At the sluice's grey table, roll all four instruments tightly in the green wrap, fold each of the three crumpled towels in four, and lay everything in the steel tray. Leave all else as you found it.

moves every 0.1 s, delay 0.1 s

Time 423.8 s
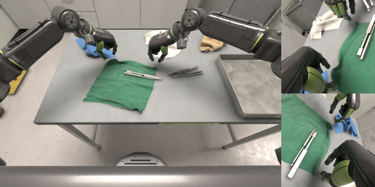C558 R520613364500600500404500530007t515531624i516561626m506544574r490540566l478539559e596556306 L467610370500600500424500434020t515478624i515429625m507457574r490460566l479461560e401572298 E500558

R499502494t500504500 L519502487500484500500
R499502495500499500500t500502499i500496499 L519502487500485500500
R499502495t501509498i502490497m500500498r500500499l501500499e500499500 L519503487500485500500
R499502494500499500500t500502500i500500499m500500501r500500501l501500500e500500500 L519503488500484500500
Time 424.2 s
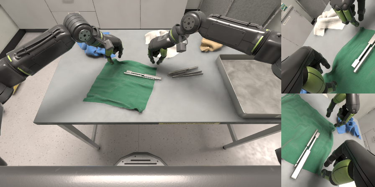C558 R519615362500600500404500528000t515536624i516556626m506544574r490540566l478539559e597557306 L475611365499600500442500419020t515478624i515429625m507457574r490460566l479461560e403574298 E500558

R499502494i500503501m500500501e501502499 L518504489500485500500
R500503495500499500500m500500501r500500501e501502499 L517505489500486500500
R499502495e500501500 L515507490500487499500
R499501495500499501500e500502500 L513508492500490499500
